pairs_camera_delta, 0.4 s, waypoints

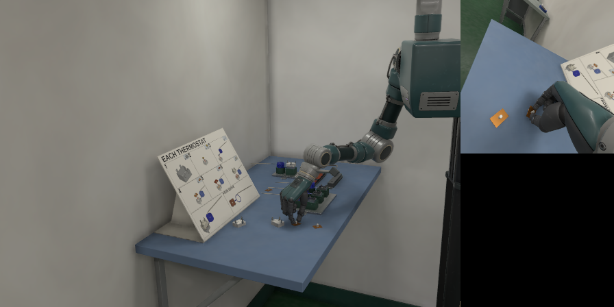R 216 217 1513, 3 96 27, -85 17 -50, 1, tips 15 35 124, 16 59 126, 6 43 75, -10 40 66, -22 39 60. Base. Camera 642, -5 -96 -27

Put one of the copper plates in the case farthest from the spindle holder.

position x=+0 y=+4 z=+1 rotation rx=-0.7 ry=+0.3 rz=-0.5 thumb thumb_x=+0 thumb_y=+0 thumb_z=+0 index index_x=+0 index_y=+0 index_z=+0 middle middle_x=+1 middle_y=+0 middle_z=-1 ring ring_x=+0 ring_y=+0 ring_z=+0 little little_x=+1 little_y=+0 little_z=+0 | base forward=+0 left=+1 turn_left=+0.0
